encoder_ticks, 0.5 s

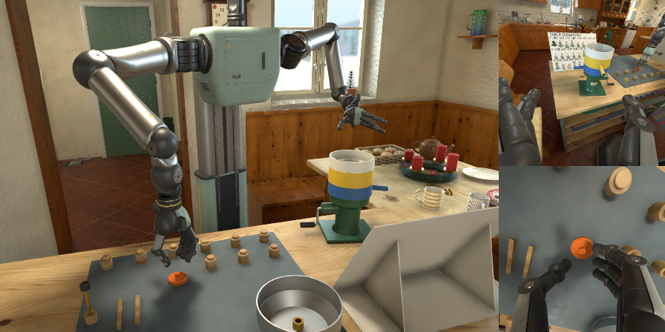R joints 85 66 -121 94 -54 -5 15, 445 -449 83, 1 0 -100, -20 98 0, 32, tips 0 -25 145, 23 24 147, 0 24 146, -23 24 146. L joints 48 116 -122 119 40 43 150, 294 421 292, 75 -61 -27, -63 -78 1, 126, tips 0 74 145, 23 -103 129, 0 -73 147, -23 -102 129. Torso joints 924. Base. Camera 1246 -729 607, -80 52 -31, 55 84 -2
3014,2802,672,3120,1433,1996,2222,32,0,-25,145,23,24,147,0,24,146,-23,24,146,2590,3368,657,3402,2498,2534,3751,126,0,74,145,23,-103,129,0,-73,147,-23,-102,129,924,0,0,2048

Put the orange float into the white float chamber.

2947,2755,668,3060,1490,1993,2212,32,0,-25,145,23,24,146,0,24,146,-23,24,146,2590,3368,656,3402,2499,2535,3751,126,0,74,145,23,-102,130,0,-73,147,-23,-102,130,924,0,0,2048
